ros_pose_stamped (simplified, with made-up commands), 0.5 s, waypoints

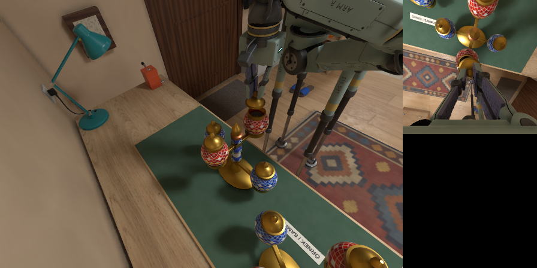R 577 59 345, 0 -1 -100, 21 -98 1, 12. Base. Camera 926 312 664, -34 -57 -75, -76 63 -14
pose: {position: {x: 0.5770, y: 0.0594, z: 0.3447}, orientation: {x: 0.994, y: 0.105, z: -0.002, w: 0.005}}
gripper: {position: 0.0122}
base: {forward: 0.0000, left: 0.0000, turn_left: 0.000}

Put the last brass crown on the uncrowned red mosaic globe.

pose: {position: {x: 0.5763, y: 0.0678, z: 0.3287}, orientation: {x: 0.995, y: 0.104, z: 0.001, w: 0.000}}
gripper: {position: 0.0086}
base: {forward: -0.0002, left: -0.0002, turn_left: 0.000}
